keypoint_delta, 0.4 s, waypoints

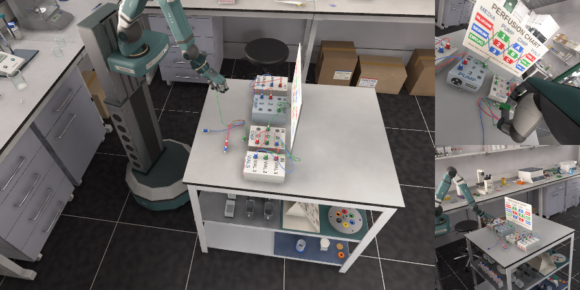R -34 952 1142, 7 100 3, 85 -5 -52, 1, tips 18 34 107, 19 56 108, 6 45 63. Base. Camera 1173, -4 76 65, 100 5 0

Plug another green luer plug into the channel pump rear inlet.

R488544542516498511508498516t499517490i503484489m500500500 B500500500
